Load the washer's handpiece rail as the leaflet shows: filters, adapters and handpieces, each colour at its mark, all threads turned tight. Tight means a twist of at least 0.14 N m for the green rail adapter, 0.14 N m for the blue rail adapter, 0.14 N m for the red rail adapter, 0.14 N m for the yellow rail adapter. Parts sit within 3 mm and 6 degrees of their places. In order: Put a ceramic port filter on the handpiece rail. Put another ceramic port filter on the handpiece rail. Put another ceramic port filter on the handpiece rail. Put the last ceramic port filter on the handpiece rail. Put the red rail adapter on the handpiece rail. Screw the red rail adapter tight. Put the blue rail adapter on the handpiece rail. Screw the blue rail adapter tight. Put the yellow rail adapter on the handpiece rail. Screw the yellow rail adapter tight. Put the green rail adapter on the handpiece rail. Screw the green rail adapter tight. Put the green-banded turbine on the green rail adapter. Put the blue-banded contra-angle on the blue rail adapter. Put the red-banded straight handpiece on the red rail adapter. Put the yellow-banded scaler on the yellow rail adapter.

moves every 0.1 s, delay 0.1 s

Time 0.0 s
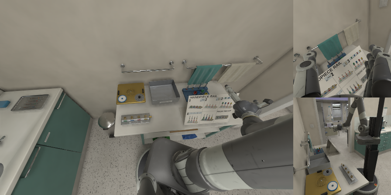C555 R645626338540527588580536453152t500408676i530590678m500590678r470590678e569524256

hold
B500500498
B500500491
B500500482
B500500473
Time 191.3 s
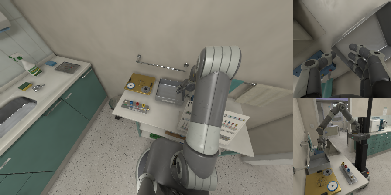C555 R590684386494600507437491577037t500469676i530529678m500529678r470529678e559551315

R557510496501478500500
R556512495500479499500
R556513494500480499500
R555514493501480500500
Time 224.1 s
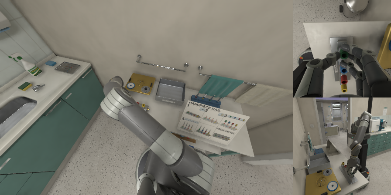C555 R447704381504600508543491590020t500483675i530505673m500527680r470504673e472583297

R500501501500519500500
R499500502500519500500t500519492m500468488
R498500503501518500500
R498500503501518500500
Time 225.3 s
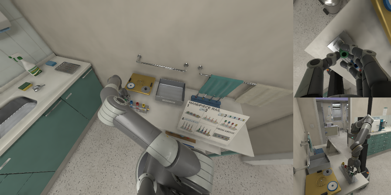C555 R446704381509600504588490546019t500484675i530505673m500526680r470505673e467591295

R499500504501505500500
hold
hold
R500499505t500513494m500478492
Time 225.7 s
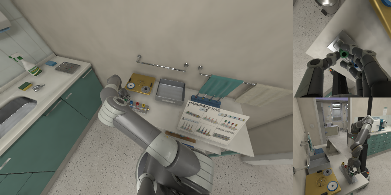C555 R446704381509600503591490540019t500483675i530505673m500526680r470505673e467591295

Rt500506498m500489497
Rt500499500m500501500
Rt500498500i500502500m500502500r500502500
R500499504t500498499i500504500m500503499r500504500
Rt500497499i500505500m500503499r500505500
R502497501t500493500i500513503m500504499r500513503
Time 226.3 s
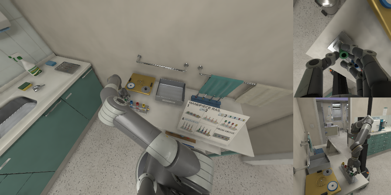C555 R446704382509600504591490539025t500480675i530506673m500529680r470506673e468592295

R503494501500496500500t500492500i500514504m500501499r500514504
R503492501500476500500t500492501i500513504m500497499r500513504
R502492499500454500500t500497500i500508502m500495499r500508502
R501494498500446500500t500500501r500505502
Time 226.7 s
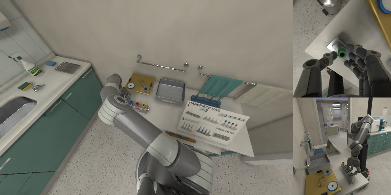C555 R447702382509599505584490553034t500473675i530520677m500530678r470520677e469588295

R501497499499446500500i500503501m500497500r500503501e515479507
R502501500499446500500
R501504500500446500500
R502505500500446500500
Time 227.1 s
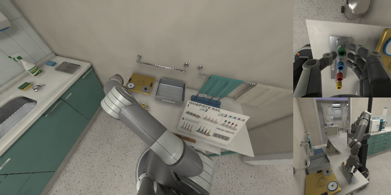C555 R447701382501600509507491599030t500472676i530525678m500526678r470525678e478576300

R502506500500447500500
R501504501500462500500
R500501500
R500500499499497500500
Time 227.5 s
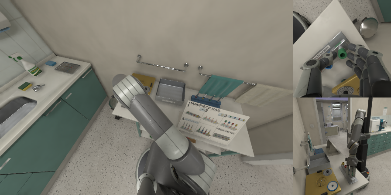C555 R447703382495600509445490583030t500472676i530525678m500526678r470525678e485574306

hold
hold
R500501499500506501500
R500502499500510500500
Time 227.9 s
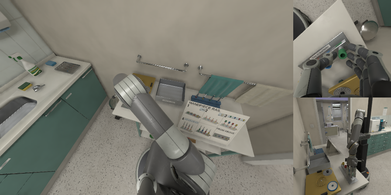C555 R448703382495600508446491583030t500473676i530525678m500526678r470525678e485574306

R500502499500512500500
R500501499500511500500
R501500500500506500500
hold
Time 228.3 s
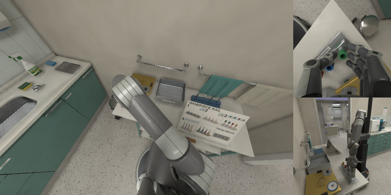C555 R447704382497600508460491591031t500473676i530525678m500527678r470525678e483575305

Rm500498499
hold
Rt500505500i500496500r500496500
R500500499t500512500i500488500m500499500r500488500
Rt500506500i500496500r500496500
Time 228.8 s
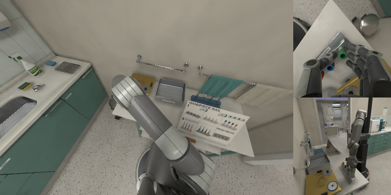C555 R448704382497600508460491591030t500473676i530525678m500526678r470525678e483575305

Rt500505498i500500499m500496499r500499499
Rt500512493i500498497m500489497r500498497
Rt500522488i500491496m500484495r500491496
Rt500523488i500490496m500484495r500491496
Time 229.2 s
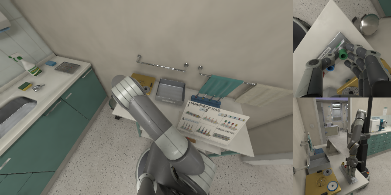C555 R448704382497600508460491591023t500480675i530518676m500526678r470518676e483575305

Rt500523489i500491497m500480494r500491497
Rt500522490m500479494
R500498501
Ri500498500m500478493r500498500
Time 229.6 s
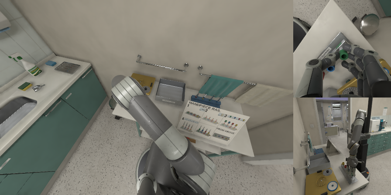C555 R448705381497600509460491591021t500482674i530508673m500527678r470508673e483575305

R500498500m500477493
Rt500522490
Ri500499500m500476493r500499500
hold
R500499501500500500500
Rt500522490i500499500m500474492r500498500
R500499501500502500500
R499499501500508500500
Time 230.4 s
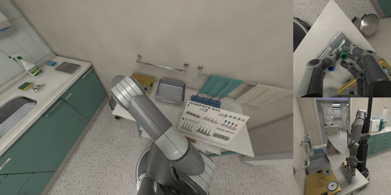C555 R448704381496600509461490591021t500483674i530506673m500528679r470505673e483574305

R499499501500514500500
R499499501500518500500
R499499501500519500500t500522490i500498500m500473492
R498499501500519500500e488508492
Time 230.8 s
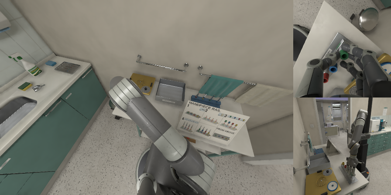C555 R448704381498600510481490598020t500484674i530506673m500527679r470504673e480576302

R500500500500496500500
hold
Ri500499500m500471490r500498500
hold
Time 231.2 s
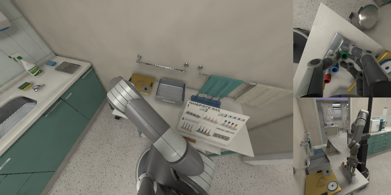C555 R447704381498600510481490598020t500485674i530504673m500528680r470504673e480576302

hold
R499500502499506500500
R499500503499513500500t500519492i500501500r500501500
R499500503500515500500t500518492m500472490
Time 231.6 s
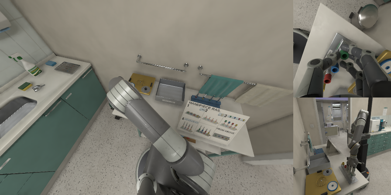C555 R447704381499600509487491599020t500484674i530503673m500528680r470503673e479577301

R499500503500514500500r500502500
R499500502500509500500t500518493i500501501m500473491r500502501
Ri500501501
hold
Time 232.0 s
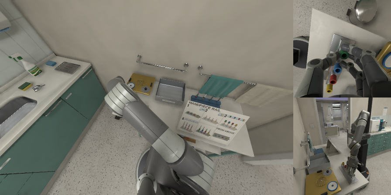C555 R447704381500600509502491600021t500483675i530504673m500528680r470504673e477578301

hold
R498501502500512500500t500509496m500486496
R497501503500522500500t500500499m500500501
R497500504501516500500t500499500i500501500m500502500r500501500
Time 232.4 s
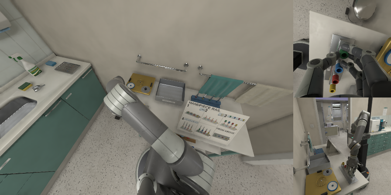C555 R447704382502600508518491598022t500481676i530505674m500527680r470505674e475580300

Rt500498500i500503500m500504500r500503500
R500501503t500498499i500505500m500505499r500505500
R501499502500501500500t500495499i500512501m500505499r500512501
R502490502t500495500i500513503m500500499r500513503
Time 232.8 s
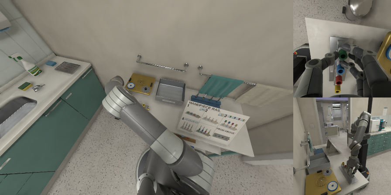C555 R447704382502600509523491597031t500477676i530510674m500532680r470510674e475581299

R504479501t500495500i500512503m500495499r500512503
R516473502500499500500i500508503m500493499r500508503
R528472504500498500500t500499500m500494499r500505502
R541474507499496498500t500501500i500503501
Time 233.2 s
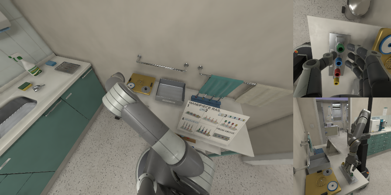C555 R452695383502600509523490597031t500473676i530522677m500527679r470522677e477575298

R549476508499493497500
R554478509500492496500m500499500r500501500
R557480509500491496500
R557482508499490495500
